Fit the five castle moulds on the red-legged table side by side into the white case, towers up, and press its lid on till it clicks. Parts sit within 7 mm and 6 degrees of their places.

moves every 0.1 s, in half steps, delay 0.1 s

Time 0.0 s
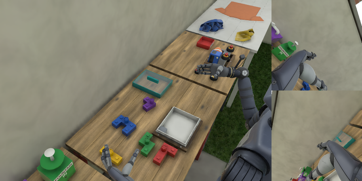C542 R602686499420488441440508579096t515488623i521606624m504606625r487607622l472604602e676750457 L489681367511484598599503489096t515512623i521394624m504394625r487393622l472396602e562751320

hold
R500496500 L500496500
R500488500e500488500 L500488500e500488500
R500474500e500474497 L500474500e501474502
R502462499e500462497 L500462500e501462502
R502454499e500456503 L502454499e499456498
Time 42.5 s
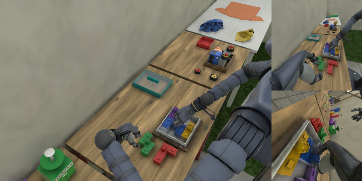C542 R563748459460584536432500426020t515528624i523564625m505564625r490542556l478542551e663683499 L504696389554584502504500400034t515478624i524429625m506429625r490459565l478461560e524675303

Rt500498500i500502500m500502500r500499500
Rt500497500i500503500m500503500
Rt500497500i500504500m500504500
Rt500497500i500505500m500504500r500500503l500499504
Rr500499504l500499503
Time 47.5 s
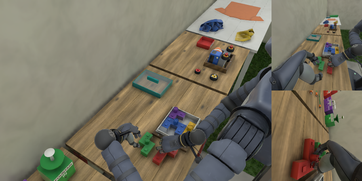C542 R541749414483585550405500468021t515529624i524565625m506564625r490541562l479540556e627709457 L504696389554584502504500400034t515478624i524429625m506429625r490459565l479461560e524675303

R506438508500486500500i498491497l500500498
R511428514500476500500t502521493i498490496m499489495r500501497l500500498
R513442520500468500500t502523492i498489496m499488495l500501498e501474566
R514464522500464500500t502524492m499487495r500501498
R514482522499464498500r500501498l500501499
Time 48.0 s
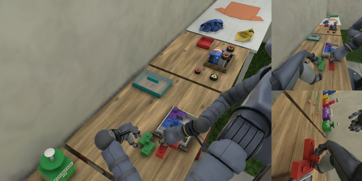C542 R542735416476585547410500456021t515528624i523564625m506564625r490541558l479541553e627705466 L504696389554584502504500400034t515478624i524429625m506429625r490459565l479461560e524675303

R514492522499464498500
R516498520500464500500
R517500522500464500500
R516500523499464498500
R513500523499464498500
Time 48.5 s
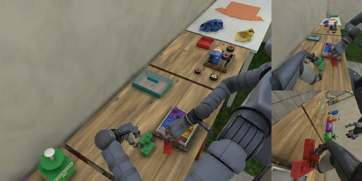C542 R546732421462585537431500428020t515529624i523564625m506563625r490542556l478542551e632696484 L504696389554584502504500400034t515478624i524429625m506429625r490459565l479461560e524675303

R513500523499464498500
R514500522499464498500
R514500522499464498500
R514500522499464498500
R513500523499464498500
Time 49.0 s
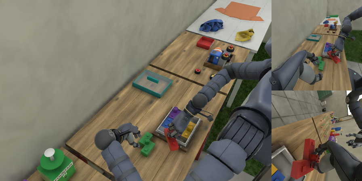C542 R549732427453586521459500409020t515528624i523564625m506563625r490542556l478542551e634682498 L504696389554584502504500400034t515478624i524429625m506429625r490459565l479461560e524675303

R513500523499464498500e477416539
R513500523500464497500t501524492m500488495r499501500
R513500523500464497500
R513500523499464498500
R510500523500466500500
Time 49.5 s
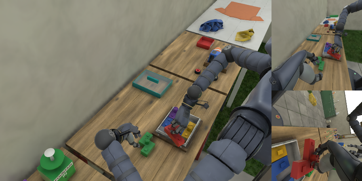C542 R553732433449586502496500400020t515528624i523564625m506563625r490543556l478542551e629660508 L504696389554584502504500400034t515478624i524429625m506429625r490459565l479461560e524675303

R512502521500466500500
R515506519499464498500
R511512514499470498500e505518496
R506518511500478500500
R503518508500486500500
